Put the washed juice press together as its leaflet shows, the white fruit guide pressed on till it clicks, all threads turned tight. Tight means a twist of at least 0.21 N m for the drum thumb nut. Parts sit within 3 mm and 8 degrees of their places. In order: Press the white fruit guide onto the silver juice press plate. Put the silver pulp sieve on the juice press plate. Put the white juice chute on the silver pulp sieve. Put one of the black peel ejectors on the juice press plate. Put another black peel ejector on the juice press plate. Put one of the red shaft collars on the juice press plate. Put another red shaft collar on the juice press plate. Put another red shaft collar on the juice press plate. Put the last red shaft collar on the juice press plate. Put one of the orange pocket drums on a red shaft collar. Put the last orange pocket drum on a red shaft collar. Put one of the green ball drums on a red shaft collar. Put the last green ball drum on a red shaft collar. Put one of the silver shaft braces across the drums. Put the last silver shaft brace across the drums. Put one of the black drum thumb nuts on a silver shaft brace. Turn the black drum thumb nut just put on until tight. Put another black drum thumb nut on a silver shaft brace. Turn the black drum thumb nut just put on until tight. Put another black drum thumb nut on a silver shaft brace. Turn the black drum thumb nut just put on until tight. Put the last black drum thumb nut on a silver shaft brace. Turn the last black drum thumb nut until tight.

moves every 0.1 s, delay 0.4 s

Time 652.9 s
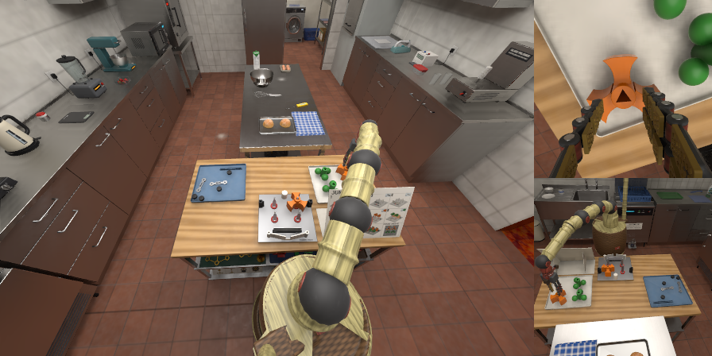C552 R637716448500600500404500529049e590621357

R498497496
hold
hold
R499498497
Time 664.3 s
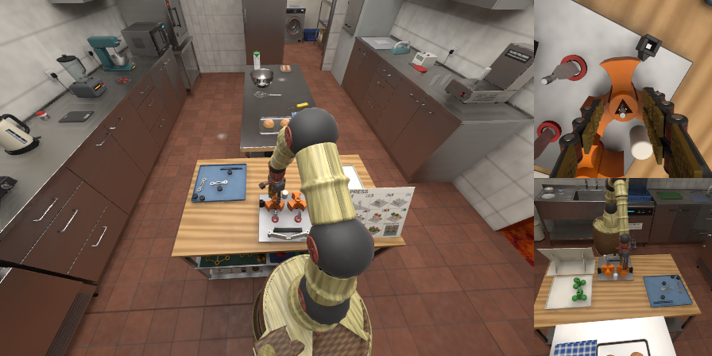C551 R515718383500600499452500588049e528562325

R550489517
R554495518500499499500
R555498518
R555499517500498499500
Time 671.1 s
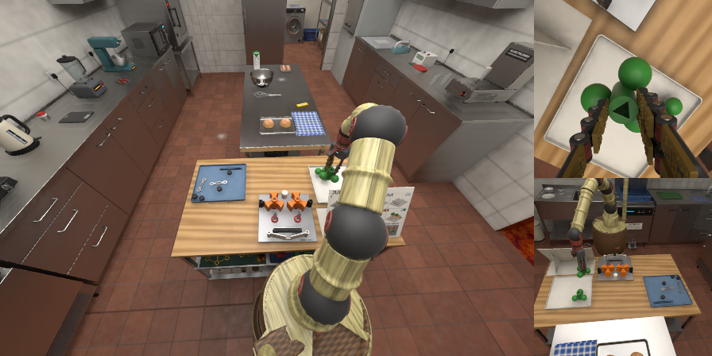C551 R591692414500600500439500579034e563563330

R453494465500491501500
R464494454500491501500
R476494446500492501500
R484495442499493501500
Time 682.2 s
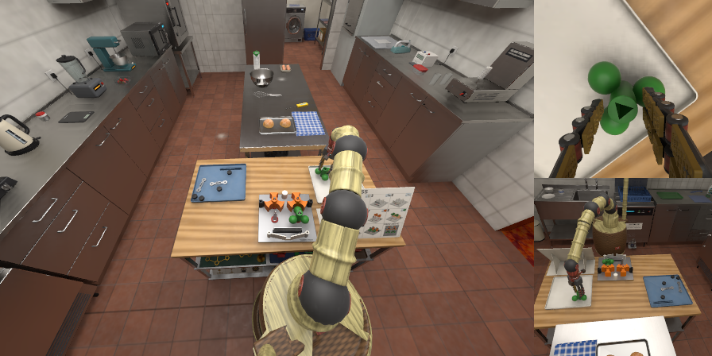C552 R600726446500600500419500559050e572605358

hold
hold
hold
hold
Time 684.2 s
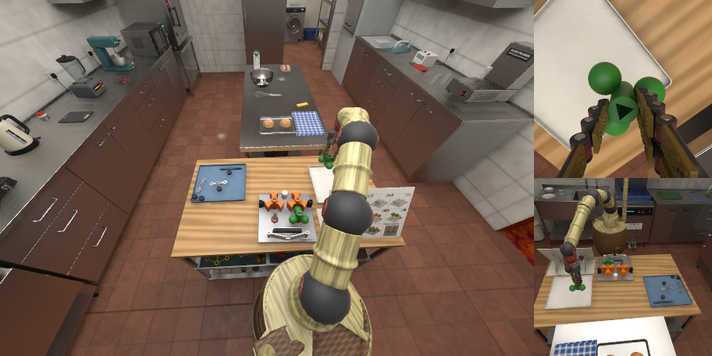C552 R598695444500600500418500557034e568586350

R459496460499486501500
R459496459499486501500
R459496459499487500500
R460495459499487500500
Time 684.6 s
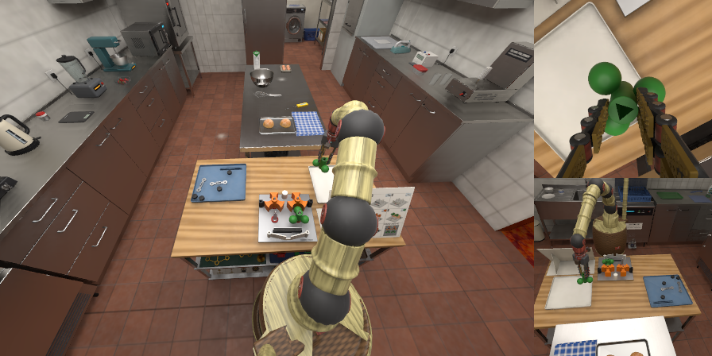C552 R585690431501600500411500545034e561571340

R459496459499487500500
R459496460499486501500
R459496459499486501500
R460495460500486501500
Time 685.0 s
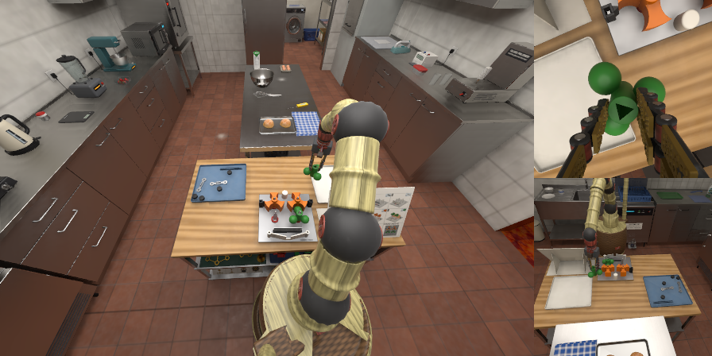C552 R569689416500600500404500527034e553561329

R459496459500487501500
R459496459499487501500
R459496459499487500500
R459496460499486500500
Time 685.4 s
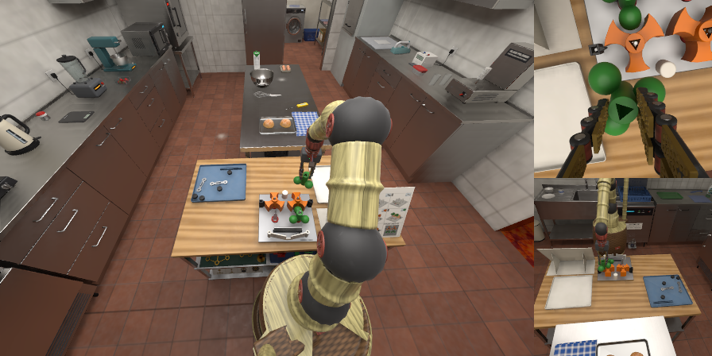C551 R553689400500600500400500508034e546553318

R459497460499486501500
R461498461499487501500
R464502464499488501500
R468505468499489501500
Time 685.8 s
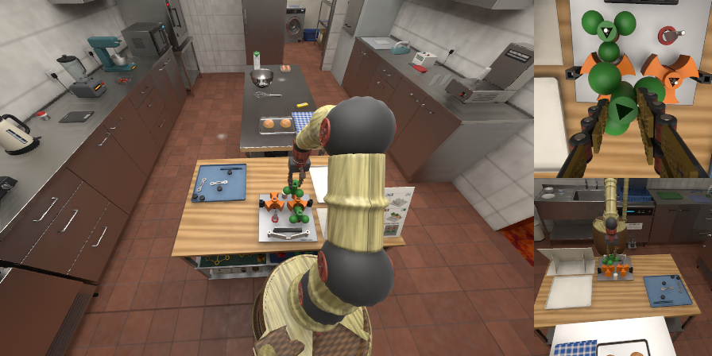C551 R537688384500600500401500489034e540547307

R475509475500492501500
R485511485500495501500
R493510492
hold
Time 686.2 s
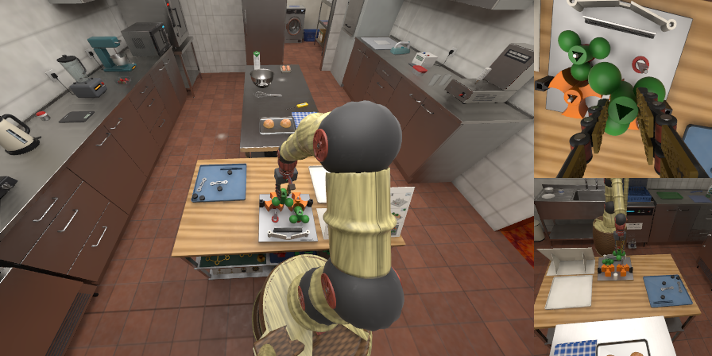C551 R522688369501600500404501471034e535544297

R501500500
hold
hold
hold
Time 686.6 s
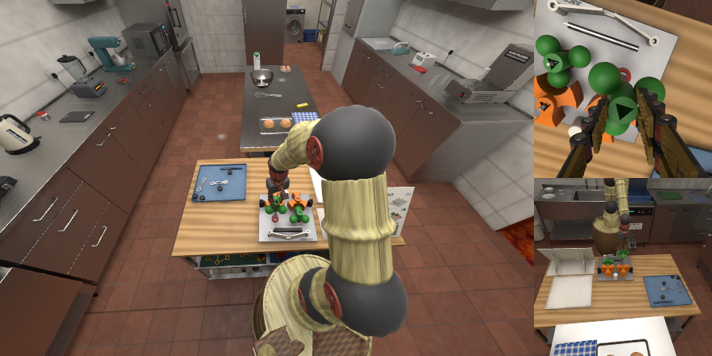C551 R515693362500600500407500463034e532544296

hold
R501498500
R502498500
hold
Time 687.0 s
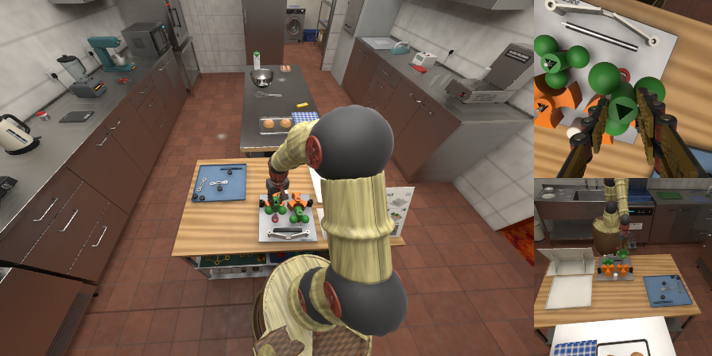C551 R515693362500600500407500464034e532544296

hold
hold
R502504499
R503511500
R503516500
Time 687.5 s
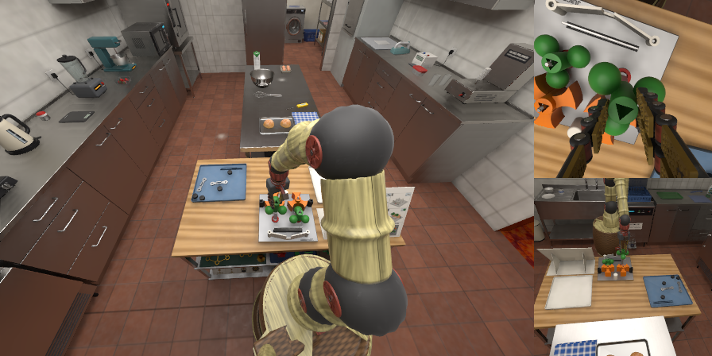C551 R515693362500600500407500464034e532544296

R501516500501500500500
R501514499
R501512498
R501510498
R500509499
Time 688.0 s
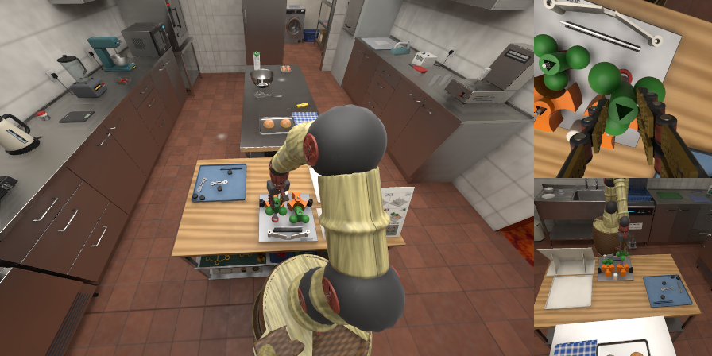C551 R515697363500600499407500464034e532546299

R500509499
R501508499
R501505499
hold
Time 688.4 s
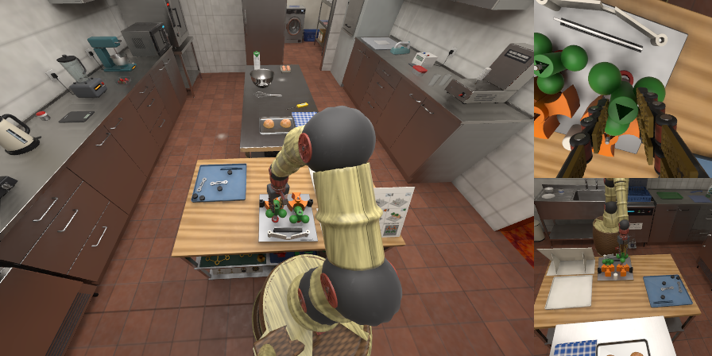C551 R516703362500600500407500464034e531548303

hold
hold
R501506500
R501514500
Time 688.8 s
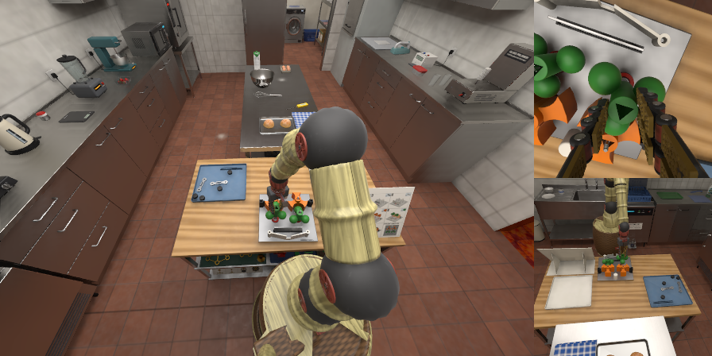C551 R516707362500600500407500463034e530550305

R501520500
R500519500
R500516499
R501513499
R501509499
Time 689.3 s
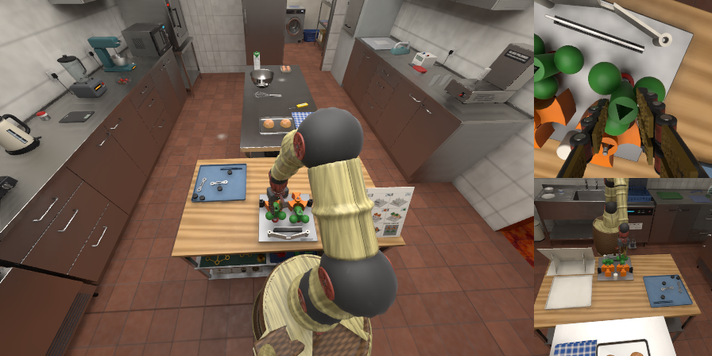C551 R515710362500600500407500464034e529552308

R501507499
hold
Re499500510
hold
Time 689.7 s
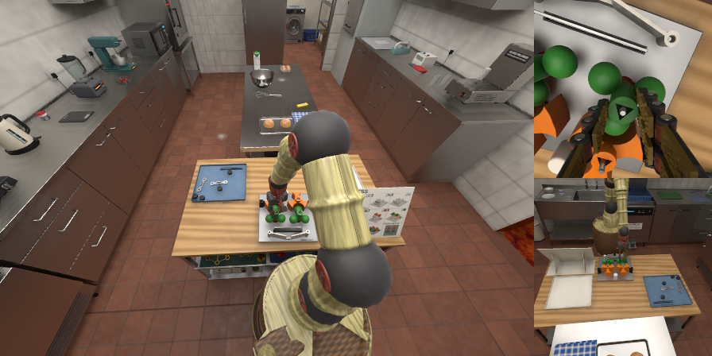C551 R515718362500600500407500464034e528556313

hold
R501500499
R501501499500500501511
hold
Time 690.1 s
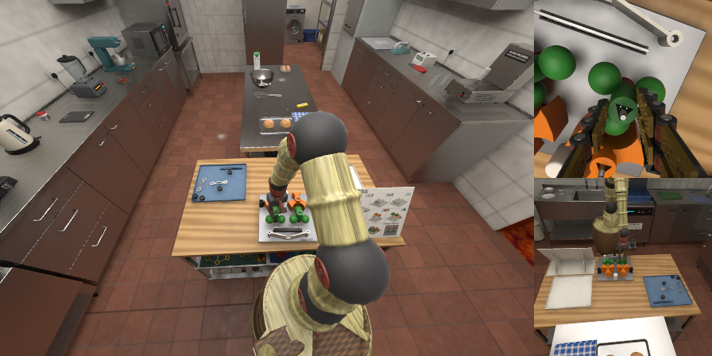C551 R515720362500600500407500464034e528557315

hold
hold
hold
hold
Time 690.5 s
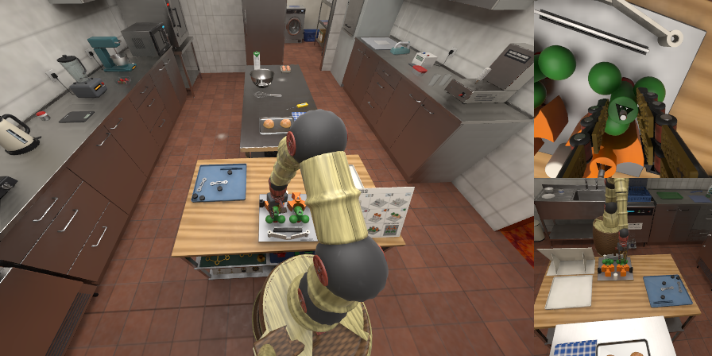C551 R515720362500600500407500464034e528557315

R501491499
R501479499
R498467502500499500500
R493460504500497500500
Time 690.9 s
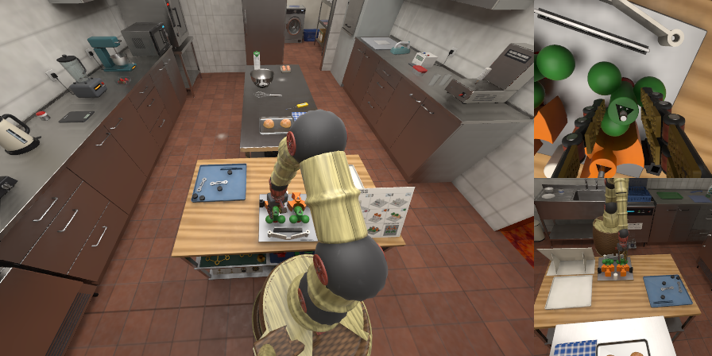C551 R515720362499600500407499464045e528557315

R482464511500492499500
R470476521500487499500
R460489529499484499500
R456497533499482500500
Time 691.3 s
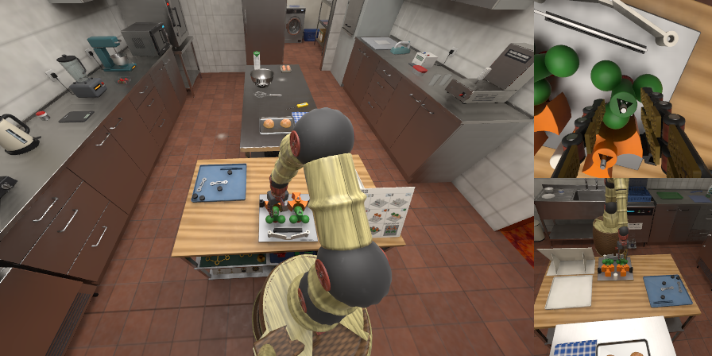C551 R515714362499600501407499463045e529553310

R455499533500481501500
R456500532501481501500
R456500531501481501500
R455501532501481501500
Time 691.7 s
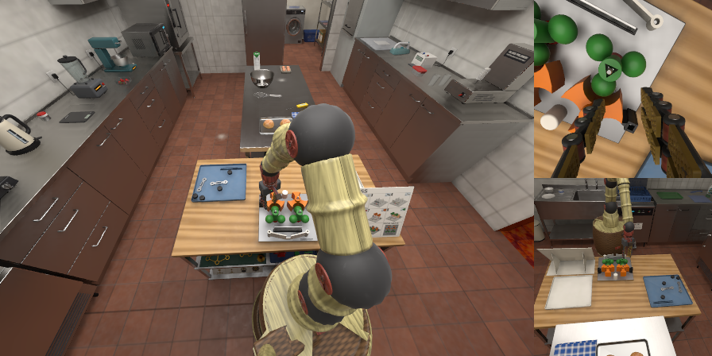C551 R504704370500600500414500449045e525551310

R455502533500481501500
R455502533500481501500
R456501533501481501500
R456501532501482501500
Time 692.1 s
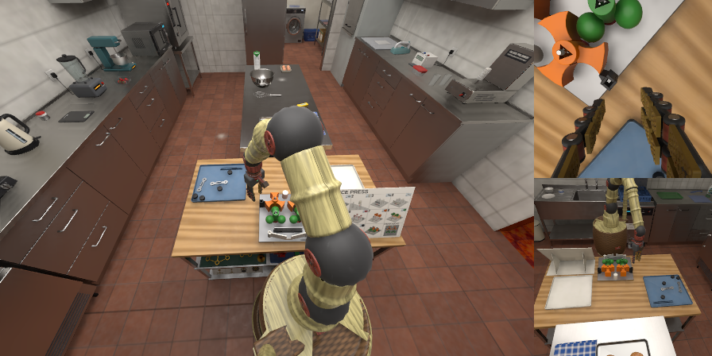C551 R487704383500600500430500428045e516557318

R456501532501481501500
R456501533501481501500
R456501533501481501500
R456501533501482500500
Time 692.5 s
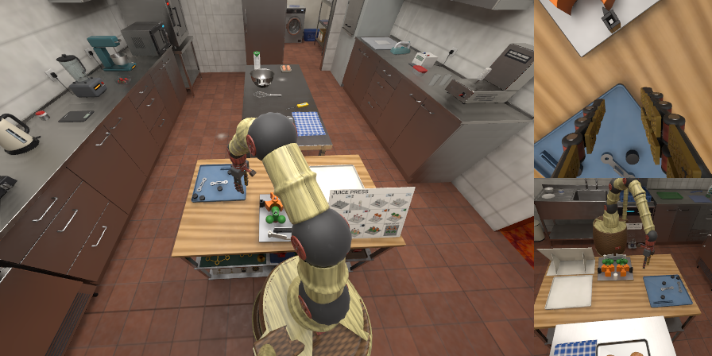C551 R468706396500600499452499413045e506566327

R457502532501482500500
R457503531501482501500
R460506530501482501500
R463510527501484501500
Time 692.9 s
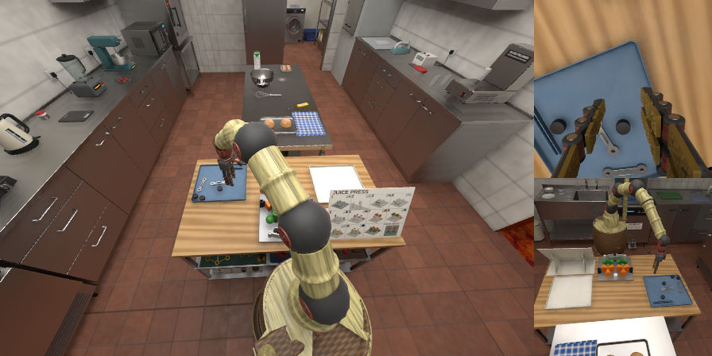C551 R450707410500600499476499403045e497578335

R471517522501487501500
R482526514501491501500
R492532507
R498534502
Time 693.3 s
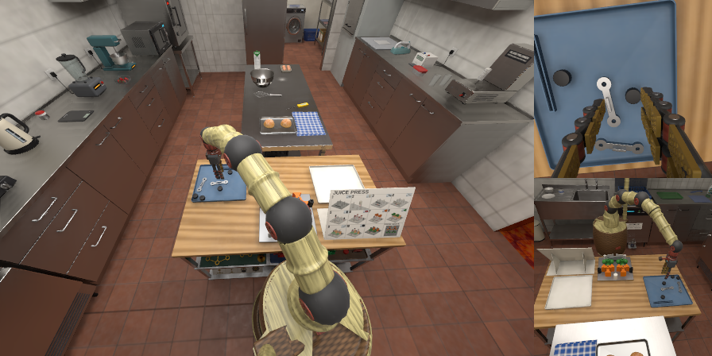C552 R433709422501600499501499400045e487595343

R501531500
R502524499501500501500
R502515499
hold
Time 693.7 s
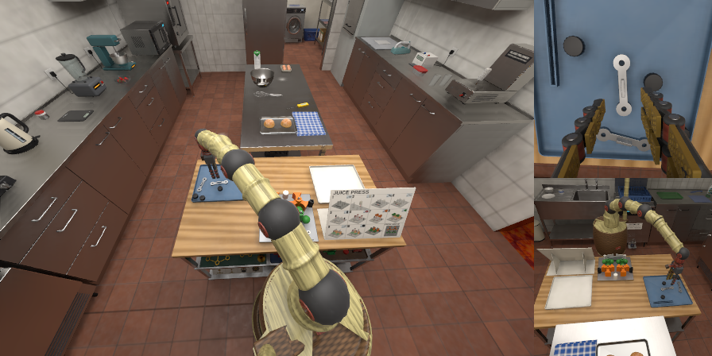C552 R424719429501600499515499401045e481613348

R502500498
hold
hold
hold
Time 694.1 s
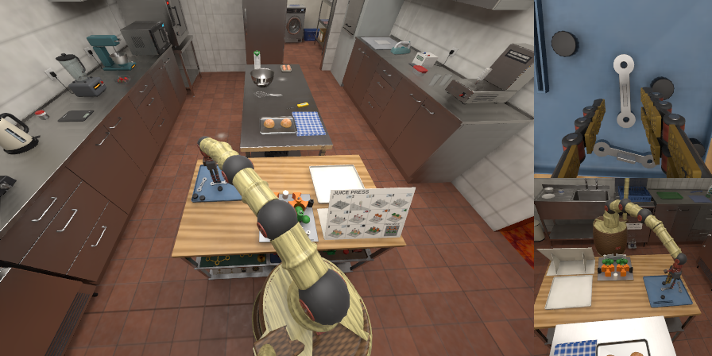C552 R423729429500600500515500401045e480619349

hold
hold
R503498498
hold
hold
